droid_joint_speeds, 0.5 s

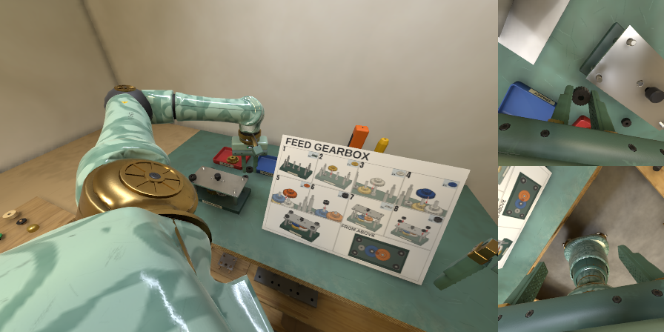R joints 123 18 -96 107 -100 103 -126, 411 -26 248, 0 0 -100, 0 -100 0, 110. L joints 68 96 -66 111 119 -97 108, 366 511 111, 0 1 -100, -89 45 0, 25. Torso joints 274. Base. Head 62 39. Camera 133 76 520, 37 69 -63, 88 -47 0

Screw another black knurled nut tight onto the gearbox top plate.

[-0.01, 0.00, -0.01, 0.00, 0.00, -0.01, 0.00, 0.00, -0.05, 0.18, -0.03, 0.23, -0.04, 0.13, 1.32, 1.00, 0.004, 0.000, 0.000, 0.000, 0.00, 0.00]
